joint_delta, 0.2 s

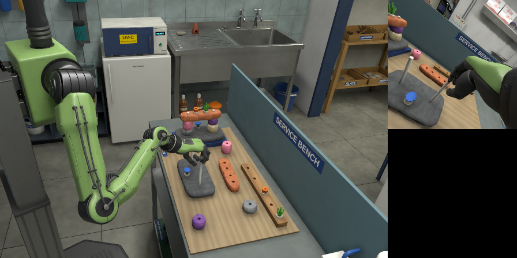R joints -15 36 134 -69 43, 440 -297 1022, 31 -9 -95, 90 -28 33, 18, tips 15 31 124, 23 63 126, 6 63 126, -10 40 66. Torso joints 821. Base. Camera -159 -1019 1767, 52 66 -54, 80 -60 4

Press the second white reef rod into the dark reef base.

R488497477541492501t500500500i500500500m500500500r500500500 B500500500
